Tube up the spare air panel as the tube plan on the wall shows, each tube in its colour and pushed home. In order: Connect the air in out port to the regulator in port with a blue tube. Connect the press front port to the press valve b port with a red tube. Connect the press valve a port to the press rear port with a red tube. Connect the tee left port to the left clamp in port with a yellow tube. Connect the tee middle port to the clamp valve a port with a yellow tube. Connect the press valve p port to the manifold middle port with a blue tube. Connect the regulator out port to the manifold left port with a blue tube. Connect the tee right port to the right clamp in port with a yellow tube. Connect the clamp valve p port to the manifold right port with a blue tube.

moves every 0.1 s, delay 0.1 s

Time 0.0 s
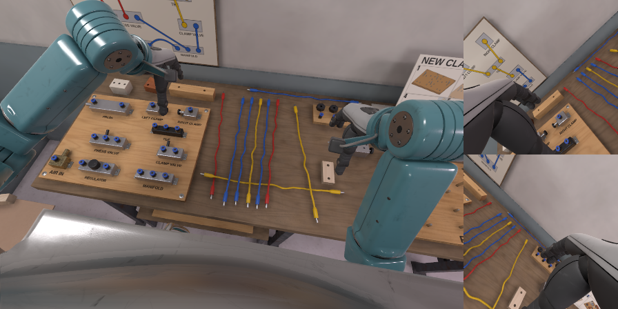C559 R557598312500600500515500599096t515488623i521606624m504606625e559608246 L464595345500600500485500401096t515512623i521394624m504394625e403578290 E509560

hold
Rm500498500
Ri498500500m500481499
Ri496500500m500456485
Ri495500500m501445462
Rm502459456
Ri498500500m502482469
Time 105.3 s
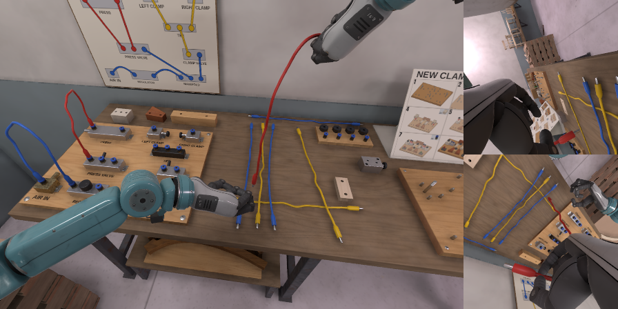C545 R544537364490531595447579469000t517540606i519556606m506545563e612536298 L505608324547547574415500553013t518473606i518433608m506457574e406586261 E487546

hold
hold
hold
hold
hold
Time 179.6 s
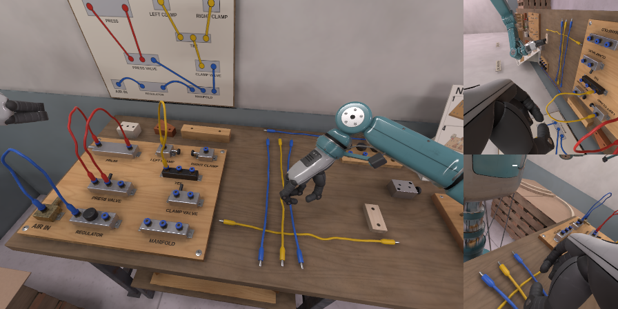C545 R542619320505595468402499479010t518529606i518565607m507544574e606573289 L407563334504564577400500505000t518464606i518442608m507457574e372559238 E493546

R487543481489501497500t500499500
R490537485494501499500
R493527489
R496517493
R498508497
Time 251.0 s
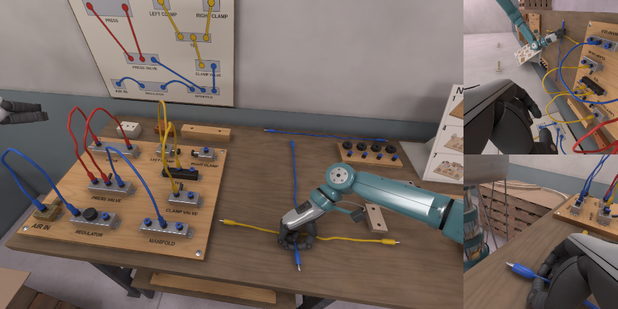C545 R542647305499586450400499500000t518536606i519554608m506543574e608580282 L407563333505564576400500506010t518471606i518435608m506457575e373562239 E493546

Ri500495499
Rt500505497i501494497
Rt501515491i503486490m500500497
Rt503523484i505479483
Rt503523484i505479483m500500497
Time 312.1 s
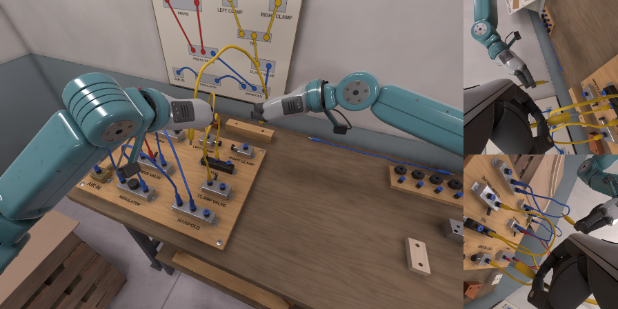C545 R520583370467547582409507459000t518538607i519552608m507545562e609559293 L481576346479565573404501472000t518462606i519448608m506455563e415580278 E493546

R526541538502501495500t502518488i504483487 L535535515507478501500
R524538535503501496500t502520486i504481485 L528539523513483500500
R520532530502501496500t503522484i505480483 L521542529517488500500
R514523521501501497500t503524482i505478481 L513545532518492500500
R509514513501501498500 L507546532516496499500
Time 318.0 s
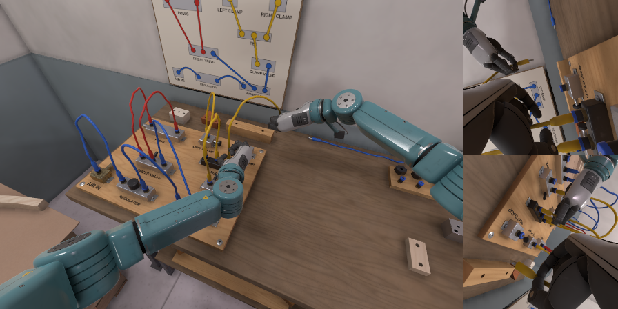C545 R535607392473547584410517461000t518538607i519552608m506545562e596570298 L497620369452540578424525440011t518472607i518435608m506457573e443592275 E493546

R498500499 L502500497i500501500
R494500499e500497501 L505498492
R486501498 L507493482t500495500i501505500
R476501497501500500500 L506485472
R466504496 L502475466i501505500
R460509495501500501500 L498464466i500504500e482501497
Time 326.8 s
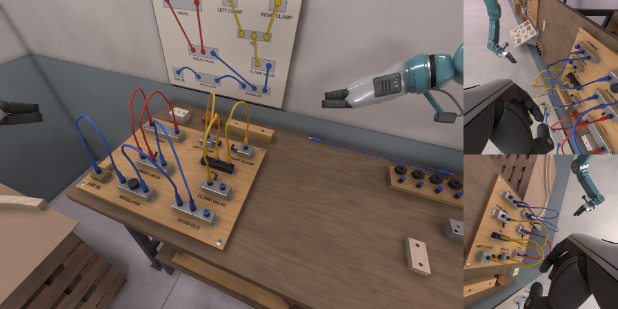C545 R560566357474563574406501466010t517529606i518565608m506543574e629546272 L406563333504564576400500506000t518464606i519442608m506457574e378571244 E493546

R510490496498500501500
R504496498
R501499500
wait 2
B499500501
B497495511
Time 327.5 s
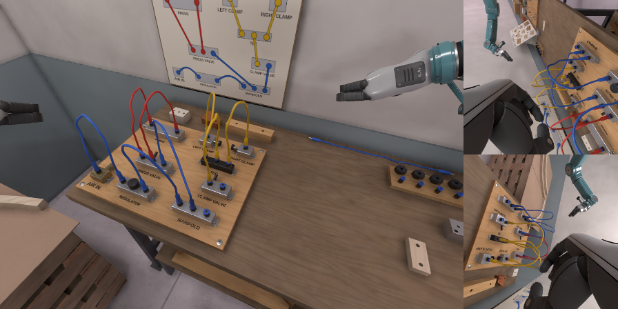C545 R563563355474564572406500466010t517529606i518565608m506543574e630545270 L406563333504565576400500506000t518464606i519442608m506457574e378571244 E493546

B493486528
B488478544
B486475551
B488477547
B492484533
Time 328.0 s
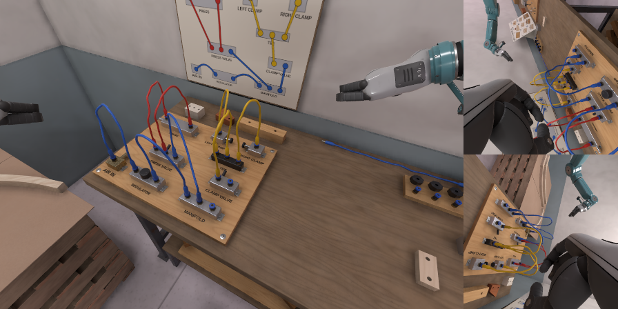C545 R563563356474564572406500466010t517529606i518565608m506543574e630545272 L405563333504564576400500506000t518464606i519442608m506457574e379571242 E493546

B497494514
hold
hold
hold
hold
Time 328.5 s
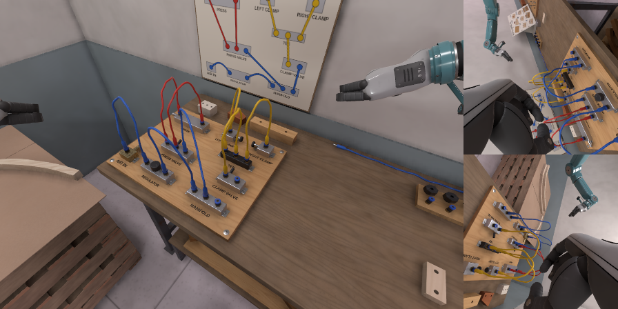C545 R563563355474564572406500466010t517529606i518565608m506543574e630545270 L406563333504565576400500506000t518464606i519442608m506457574e378571244 E493546

hold
hold
R500501500 L500501500
R500505500e499509501 L500505500e500505501
R500512501e499520503 L500512501e500513502
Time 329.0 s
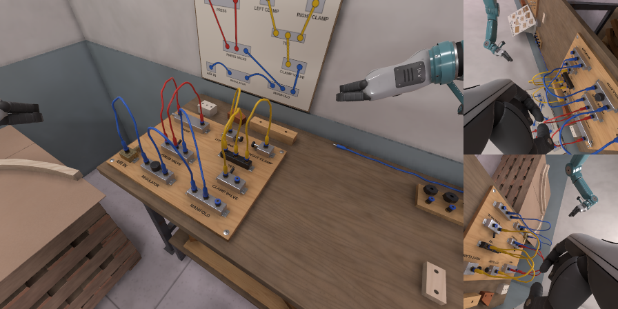C545 R563563355474564572406500466010t517529606i518565608m506543574e630545270 L406563333504565576400500506000t518464606i519442608m506457574e378571244 E493546

R499521501e499529504 L500520501e499521502
R499526502e499533503 L500526501e499525501
R500528501e499533502 L500528501e499526500
R500525500499500500500e500529502 L500525500e499524501
R500522500e500526502 L500522500499500500500e498522502
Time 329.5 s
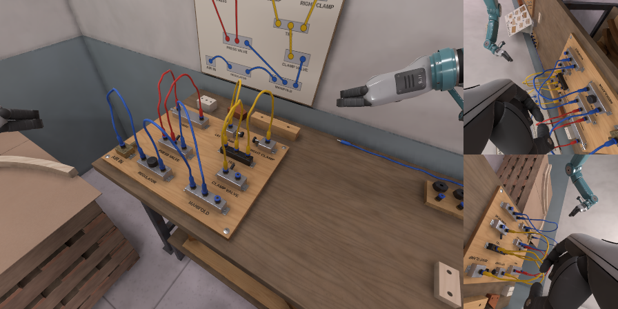C545 R563566353474564572406500466010t517529606i518565608m506543574e630552268 L406566330504565576400500506000t518464606i519442608m506457574e378574241 E493546

R500520500e501525502 L500520500e498521502
R500520500e501524501 L500520500e498521502
R500520500e501524501 L500520500e498522501
R500519500e501524501 L500520500e497522501
R500521500e501527501 L500521500e497523500
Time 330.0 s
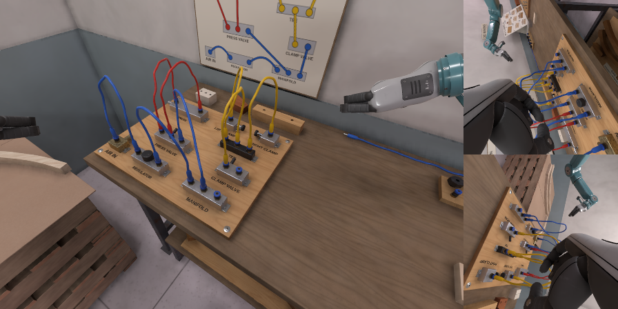C545 R564566349474565572406499466010t517529606i518565608m506543574e631552265 L407565326504565576400500506000t518464606i519442608m506457574e378573238 E493546

R500519499501500500500e500528502 L500519499e497522501
R500513499e499528504 L500512499501500500500e496519503
Re498521504
R500500499 L500500499
hold
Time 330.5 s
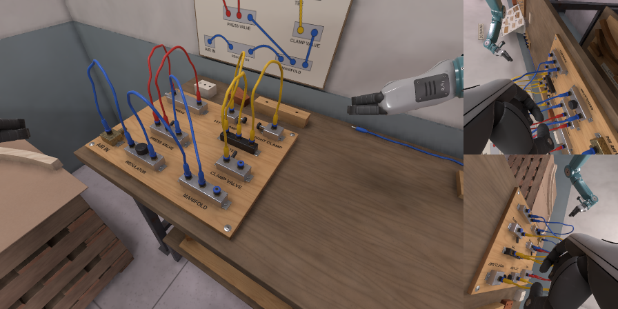C545 R564562344474564572406500466010t517529606i518565608m506543574e631555262 L407562321504565576400500505000t518464606i519442608m506457574e377572234 E493546

hold
hold
hold
R504503504499502500500i500498499
R508506509499506500500t500503498i500495498m500500499
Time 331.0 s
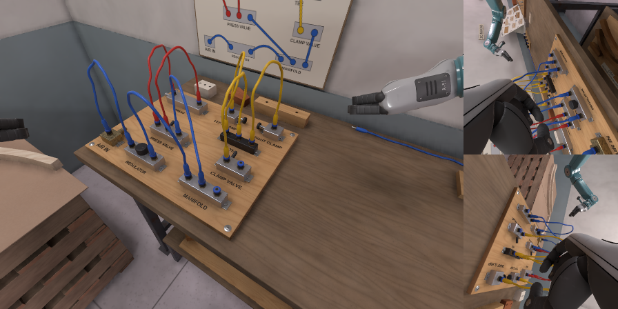C545 R564563344474564572406500467010t517529606i518565608m506543574e631555262 L407562321504565576400500505000t518464606i519442608m506457574e377572234 E493546

R514512517498511500500t500501499i500499499m499500500
R520517523496516501500t501506498i501494498m500500498
R526522530495520501500t500500501i500499501m500500501
R530525535494523501500t500501500i500499500m500500501
R532526538494524500500t501508497i501493497m500500499
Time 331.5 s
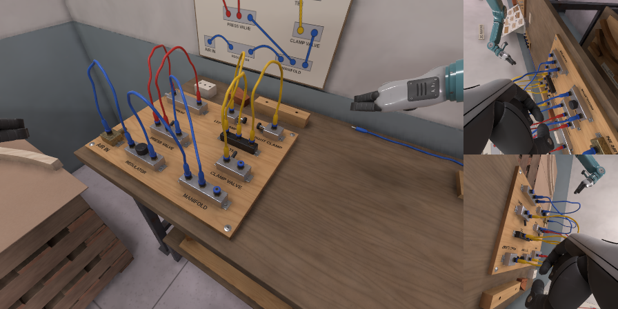C545 R573570354489568573401498488003t518533605i518560606m506543573e630557263 L407562321504565576400500505000t518464606i519442608m506457574e377573234 E493546

R532526538494524500500t500503501i500496501m500501500
R532527537494525500500t500502502m500500501
R531529536495525500500t499500502i500498502
R529533534495523500500i501496500
R527536531496520500500t500503500i501495500
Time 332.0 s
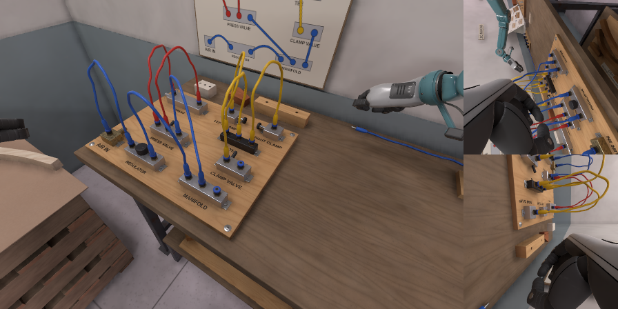C545 R591584373519576563405498531000t518537606i518556608m506543574e624563271 L407562321504565576400500505000t518464606i519442608m506457574e377573234 E493546

R523536527497515500500t500504500i500496500
R519533522498510500500t500504500
R514525515499506500500t500504500
R509515510t501501498i501497498m500500498
R504507505t501501498m500500497
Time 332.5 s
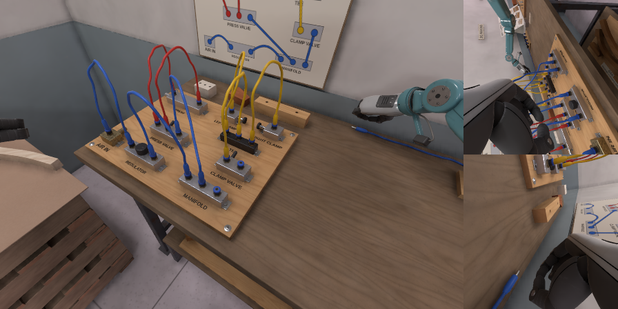C545 R602601385532579552415500553000t517540607i519552609m506543575e616569279 L407562321504565576400500505000t518464606i519442608m506457574e377573234 E493546

Rm500500497
Rt500502499i500497499m500500497
Rm500500497
hold
R502503501m500501498
R504506505
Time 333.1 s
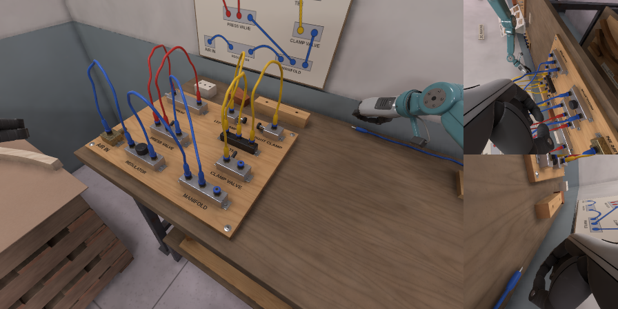C545 R603603387533579552415500553000t518540606i519551608m506543569e615570280 L407562321504565576400500505000t518464606i519442608m506457574e377573234 E493546

R507512510500499499500
R510517514500498499500t500502499i500498499
R510520513
R507519509500499500500
R503517504
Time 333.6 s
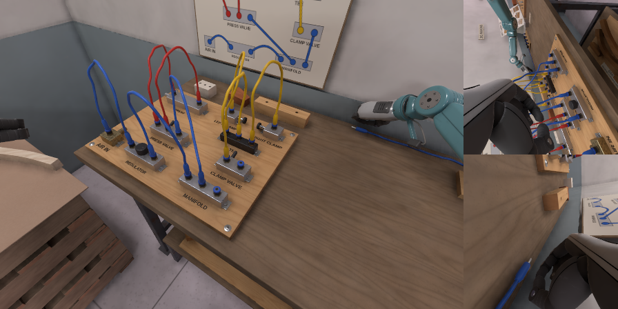C545 R607610392532579553414500552000t518540606i519551608m506544568e609570285 L407562321504565576400500505000t518464606i519442608m506457574e377573234 E493546

R501515502i500499499
R500512500t500501499
R500507498
R497504494t501505497i501495497
R492504487t502514491i503487491
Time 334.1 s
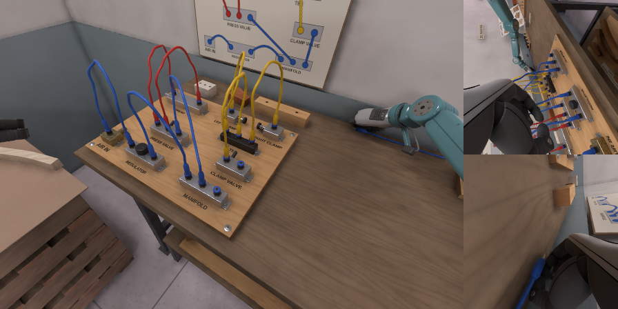C545 R608616393532578553414500551000t517539606i519551608m506544568e606572287 L407562321504565576400500505000t518464606i519442608m506457574e377573234 E493546

R488503480t504522485i505481485m500500498
R485503475t504523484i505480484m500500497
R483503473m500500497
R482503472m500500497
R482504472t504523483m500501498
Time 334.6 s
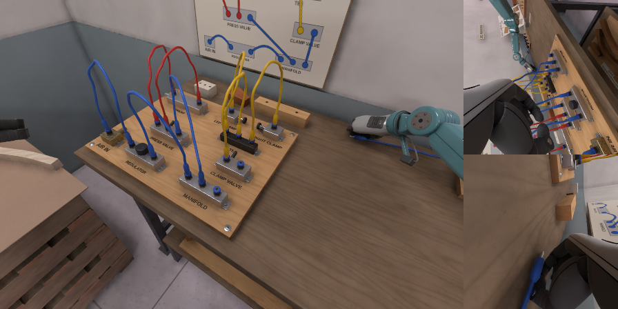C545 R602616383532578553414500552000t517541606i519550607m506544565e615575277 L407562321504565576400500506000t518464606i519442608m506457574e377573234 E493546

R482504473i505479483m500501498
R482503473
R483503474
R487499479i505479482
R492492487
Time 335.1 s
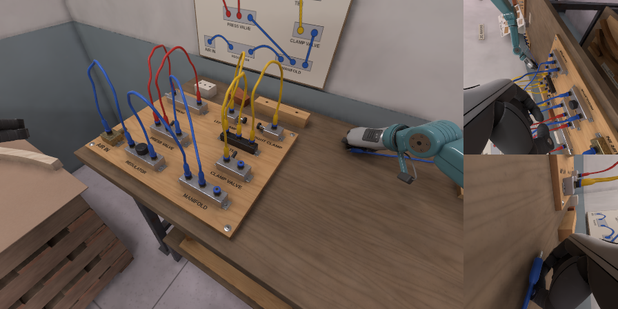C545 R593616370532578553414500551000t517541606i519550607m507545563e622574266 L407562321504565576400500506000t518464606i519442608m506457574e377573234 E493546

R497486495
R500485500
R501488501499501501500t503520485i504482485m500500499
R502492500498503503500t504522483i505480483
R502492499496506508500t503520485i504483485m500500501
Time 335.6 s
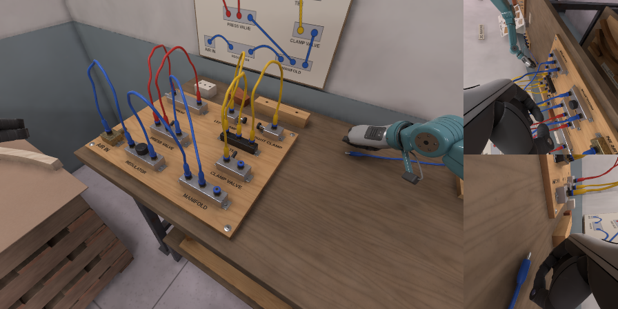C545 R592610367532579552415500552000t517541606i520550607m507545562e624571265 L407562321504565576400500505000t518464606i519442608m506457574e377573234 E493546

R503490499493511514500t502510492i502492493m500499505
R504489499491515518500t500499498i500504499m500498510
R504489498489517520500t500492500i499511501m500499506
R505489498489518521500t500493501i499509502m500500503e501495503
R505489498489518521500t500492501i499509501m500500502
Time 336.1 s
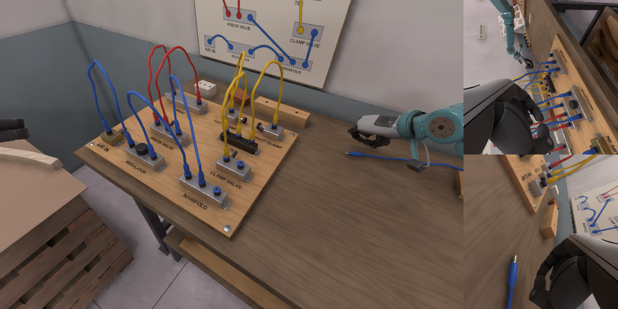C545 R593606365520591535429489569000t517539605i519554607m507543570e624570266 L407562321504565576400500505000t518464606i519442608m506457574e377573234 E493546

R506492498489518521500t500494500i499506500m500500504
R506496498489518521500t500497500i499503500
R506502498489518521500t500497501i499502500
R505507498490517521500i500501500
R505510497490517521500t500498500i500502500
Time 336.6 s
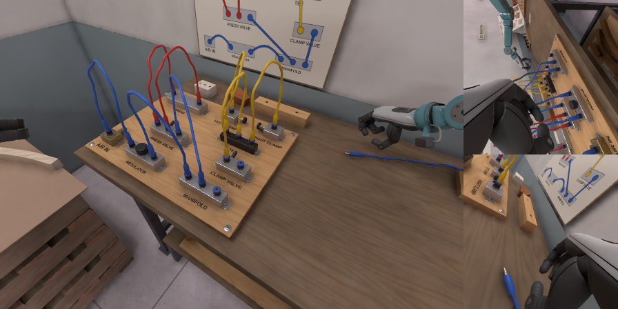C545 R595603364490599513461484591008t517530606i518564608m507543574e624569267 L407562321504565576400500505000t518464606i519442608m506457574e377573234 E493546

R506512497489518521500t500499500
R506511497489518520500
R506512496490516519500
R505510497492513515500
R503509497495509510500i500499500
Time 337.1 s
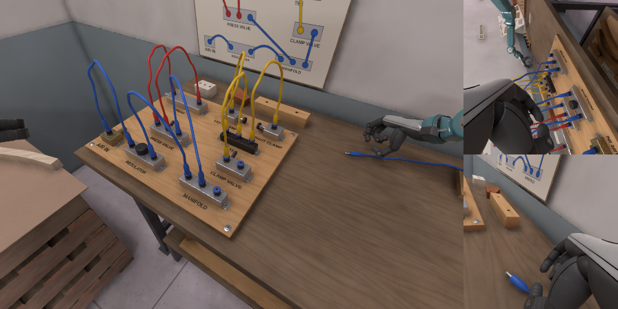C545 R597609361455589502498496600011t517529606i518566608m507544574e624573264 L407562321504565576400500506000t518464606i519442608m506457574e377573234 E493546

R502505499497505505500
R501503499499502502500
hold
R500500500
hold
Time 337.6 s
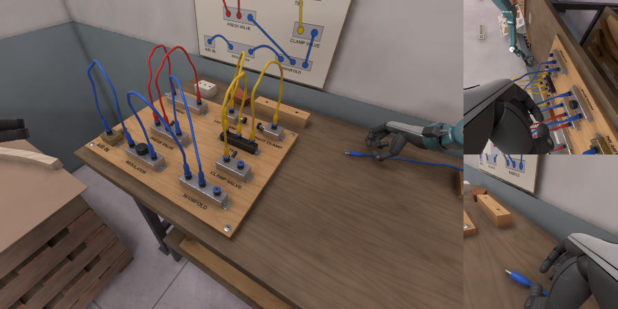C545 R597611361448586502505500600011t517529606i518565608m507544574e623574263 L407562321504565576400500505000t518464606i519442608m506457574e377573234 E493546

hold
R498504500500502500500
R497508500500504501500
R496513499500505501500t500503499i500497499
R496515499500505501500t500502500i500498500
R496513500t500504499i500497499
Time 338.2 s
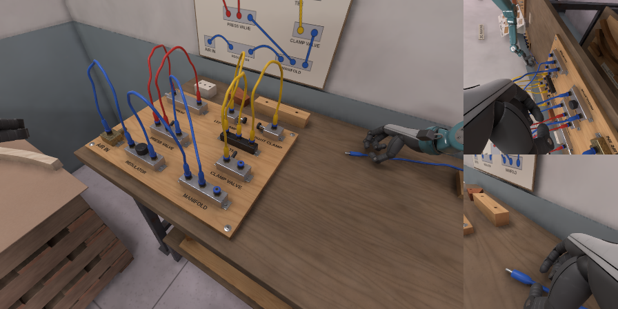C545 R596614361448585505509500600010t517529606i518564608m507544574e623575262 L407562321504565576400500505000t518464606i519442608m506457574e377573234 E493546

R497509500t500501500i500500501
R499505500i500501500
Rt500499501
Rt500498501
Rt500501501i500498501
